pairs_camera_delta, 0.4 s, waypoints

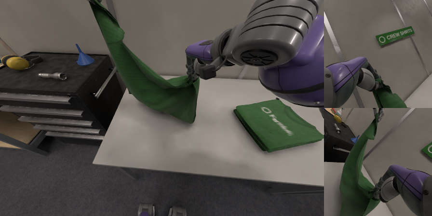R 100 -110 359, 7 37 93, -41 -84 36, 0, tips 14 37 124, 21 50 125, 3 49 125, -12 47 122. L -202 -330 326, 45 17 88, -32 95 -3, 0, tips 13 -43 124, 23 -50 126, 8 -53 127, -13 -47 121. Base. Head 5 50. Camera 1363, 0 -64 -77

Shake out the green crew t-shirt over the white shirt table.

R: position x=+66 y=-36 z=-46 rotation rx=+4.1 ry=-1.4 rz=-4.5 thumb thumb_x=+6 thumb_y=+35 thumb_z=-17 index index_x=-2 index_y=-21 index_z=-10 middle middle_x=+2 middle_y=-9 middle_z=-5 ring ring_x=+0 ring_y=-1 ring_z=+0 | L: position x=+12 y=-13 z=-52 rotation rx=+0.8 ry=+0.0 rz=-2.8 thumb thumb_x=+6 thumb_y=-34 thumb_z=-19 index index_x=-5 index_y=+21 index_z=-11 middle middle_x=-3 middle_y=+13 middle_z=-8 | base forward=+0 left=+0 turn_left=+0.0
